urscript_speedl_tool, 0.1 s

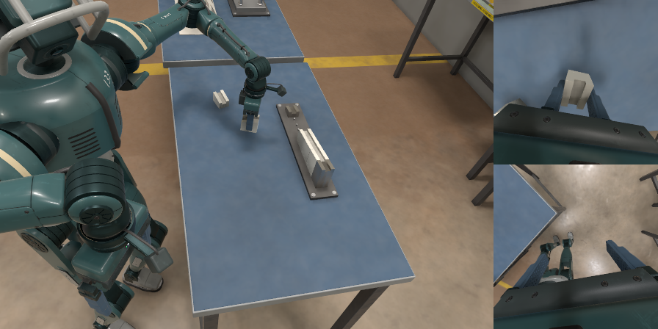R -141 563 256, 0 100 0, -32 0 -95, 110. L 87 846 928, -1 100 -1, -17 -1 -99, 40. Base. Camera 1813, 7 75 66, 100 -9 0

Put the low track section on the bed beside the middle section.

speedl(in_tool([0.000, 0.000, 0.000, 0.00, 0.00, 0.00]), a=5) # right
rq_move(0) # right
speedl(in_tool([0.190, -0.114, -0.020, 0.01, 0.00, 1.46]), a=5) # left
rq_move(174) # left
set_base([0.000, 0.000, 0.00])
